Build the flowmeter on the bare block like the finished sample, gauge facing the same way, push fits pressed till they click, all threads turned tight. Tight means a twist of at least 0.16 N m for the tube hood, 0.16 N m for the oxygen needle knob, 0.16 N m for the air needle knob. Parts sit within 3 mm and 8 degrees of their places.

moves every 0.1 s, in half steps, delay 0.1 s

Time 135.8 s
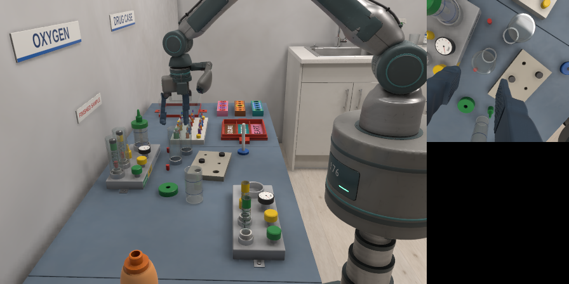C523 R472600521501600500599499515057e547480498

R492504521
hold
hold
R503498497
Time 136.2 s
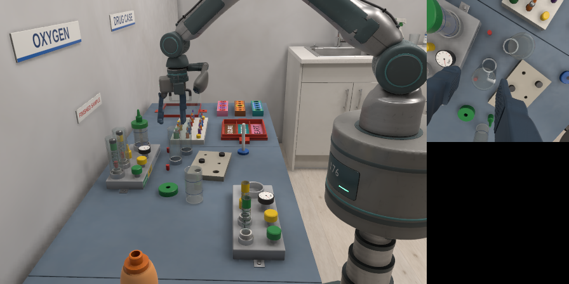C523 R470602526501600500599499515057e545484501

hold
hold
R503498497
R505498496
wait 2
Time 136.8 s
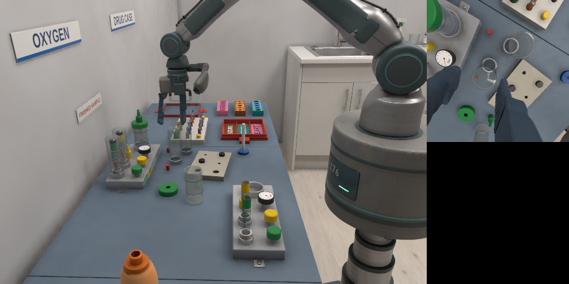C523 R470602525500600500599500515057e545483501

R502500499500500500496
R502516499
R500536500498500501494
R499544498
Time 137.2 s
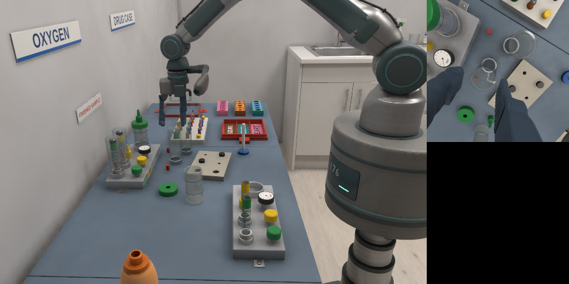C523 R470604525501600500599499515051e545484501

R497536499500500500496
R498520496
R497504497501500502500
hold
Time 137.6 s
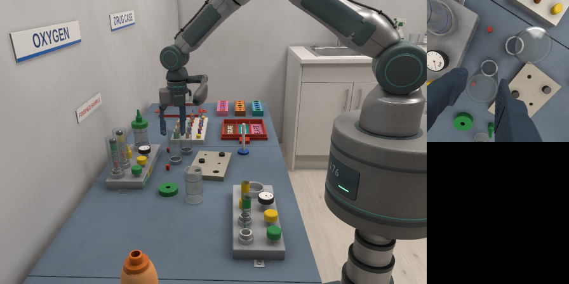C523 R469611525501600500599499515047e541489502

R502496499
R504498498500500500491
hold
hold
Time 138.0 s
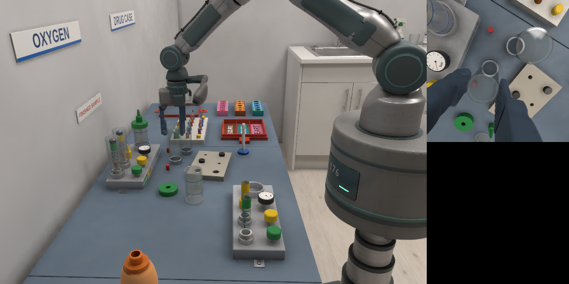C523 R469611525500600500599500515042e541489502

hold
hold
R502496499
hold
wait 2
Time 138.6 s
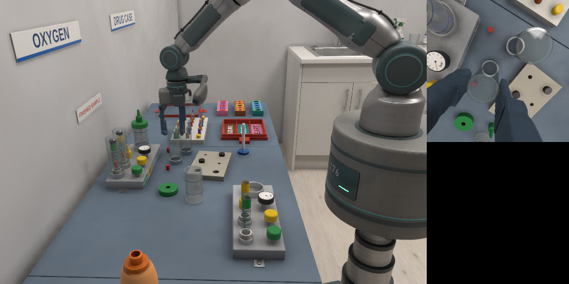C523 R469611525500600500599500515042e541489502

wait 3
R507468495
R512442488
R527430466
R544440446
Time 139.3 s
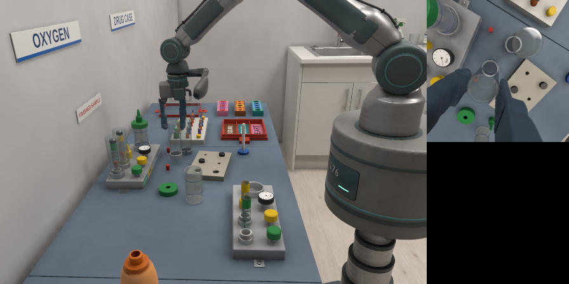C523 R470604524500600500599500515042e544485501

R556452428
R563464420
R567476414
R567482414
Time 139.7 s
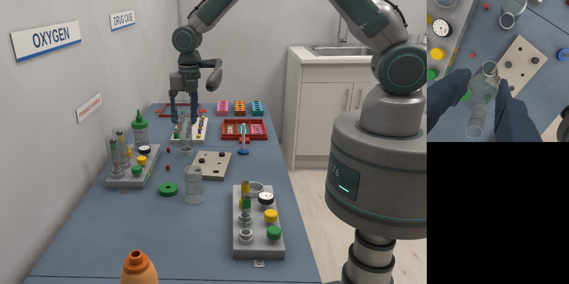C523 R482595508500600500599500515042e553473493

R569490413499498498500
R569494413
R567504414
R563516420
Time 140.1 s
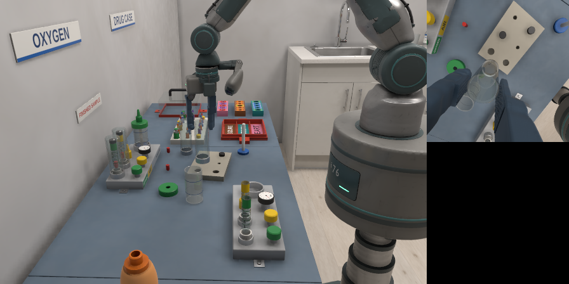C523 R495594490500600501599500516042e563464484

R553536436
R540552452
R523556473
R511550486
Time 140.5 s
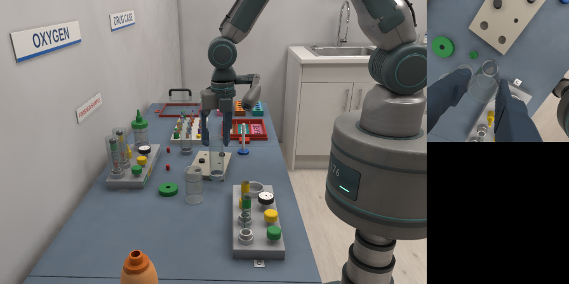C523 R505603478500600500599499516042e564463478

R505528496
hold
R503496501
hold
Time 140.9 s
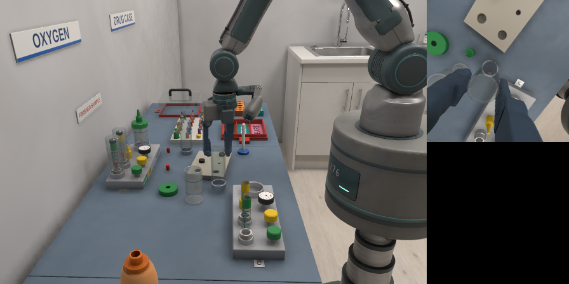C523 R506609477501600500599500516042e560466477

hold
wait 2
R500498500
hold
hold
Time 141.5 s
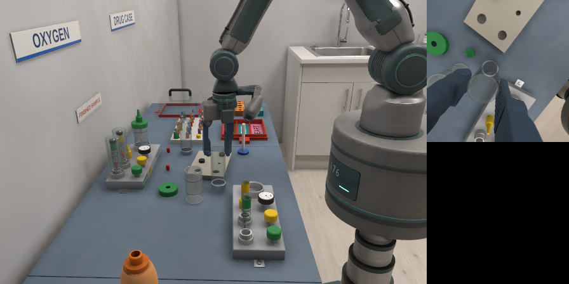C523 R506609477501600500599499516042e560466477

hold
R504500498
R504504498
R504508498
R504510498
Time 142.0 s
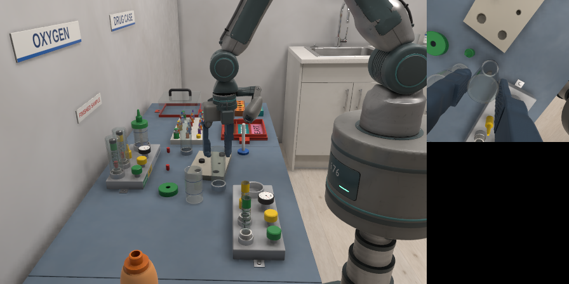C523 R506610477501600500599500516042e559466477

R502510499
R502506499
R502502499
hold
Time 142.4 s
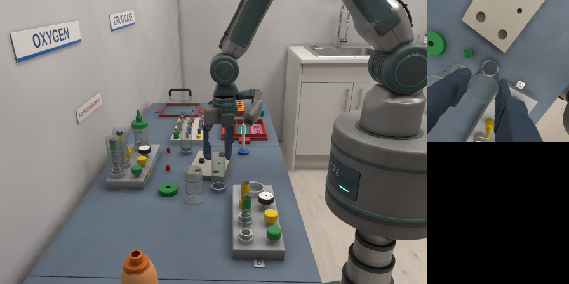C523 R506611477500600500599500516042e558467477

R502502499500498500500
R502498499500500500500
hold
hold
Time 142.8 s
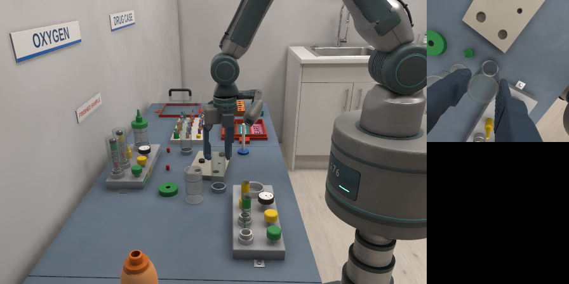C523 R506611477500600500599500516042e558467477

hold
hold
hold
R502498499500498500510
R502498499500498500509
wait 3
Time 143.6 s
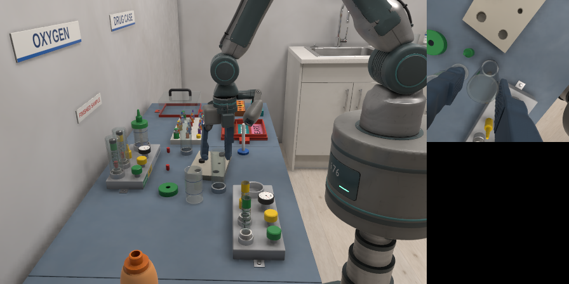C523 R506612477500600500599500517052e558467477

hold
hold
R506496499
R506494499
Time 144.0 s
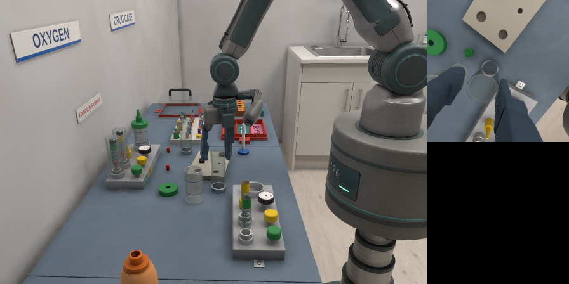C523 R506612477500600500599500517051e558467477

hold
hold
hold
R503472501
